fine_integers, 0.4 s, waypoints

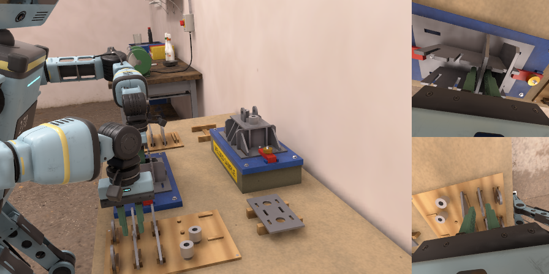R 382 -432 93, 0 0 -100, -100 1 0, 23. L 429 -21 69, -1 0 -100, -1 -100 0, 20. Base. Camera 411 -1134 536, 20 92 -33, 97 -24 -7
38236,-43162,9345,22081,-22309,42,2348,42896,-2073,6878,31406,-148,-103,1977,0,0,0

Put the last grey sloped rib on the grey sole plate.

38229,-43172,9348,21987,-22402,70,2349,43012,-1597,10893,31388,-182,-90,1977,77,105,-2
